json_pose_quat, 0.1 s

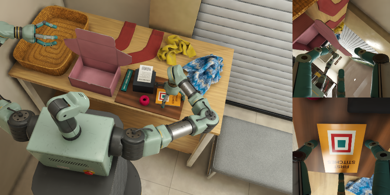R 469 -351 825, 0 0 -100, 89 -46 0, 132, tips 0 -74 147, 64 37 147, -64 37 147. L 571 293 1084, 32 -90 -29, 91 21 36, 77, tips 0 47 146, 40 -23 147, -40 -23 147. Base. Camera -284 -287 2128, 49 5 -87, 16 -99 4
{"right": {"position": [0.469, -0.351, 0.825], "rotation": [0.002, 0.856, 0.517, -0.001], "gripper": 0.132, "thumb": [0.000, -0.074, 0.147], "index": [0.064, 0.037, 0.147], "middle": [-0.064, 0.037, 0.147]}, "left": {"position": [0.571, 0.293, 1.084], "rotation": [0.546, 0.579, 0.554, -0.244], "gripper": 0.077, "thumb": [0.000, 0.047, 0.146], "index": [0.040, -0.023, 0.147], "middle": [-0.040, -0.023, 0.147]}, "base": [0.000, 0.000, 0.000]}

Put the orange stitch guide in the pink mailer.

{"right": {"position": [0.469, -0.352, 0.823], "rotation": [0.000, 0.856, 0.518, 0.000], "gripper": 0.112, "thumb": [0.000, -0.061, 0.147], "index": [0.054, 0.031, 0.147], "middle": [-0.054, 0.031, 0.147]}, "left": {"thumb": [0.000, 0.046, 0.147]}}
